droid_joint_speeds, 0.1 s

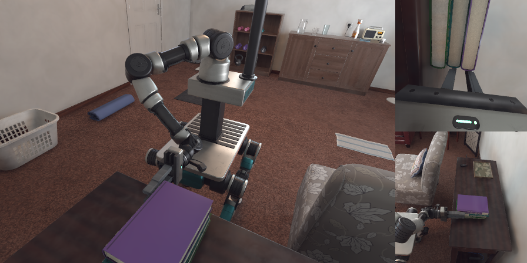R joints 39 98 42 110 147 87 -140, 633 54 769, 100 0 0, 0 0 100, 28. Torso joints 153. Camera 996 338 1267, -79 -32 -53, -41 91 6

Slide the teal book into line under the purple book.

[0.24, -0.17, -0.10, 0.67, -0.10, 0.33, -0.17, 0.47, 0.008]
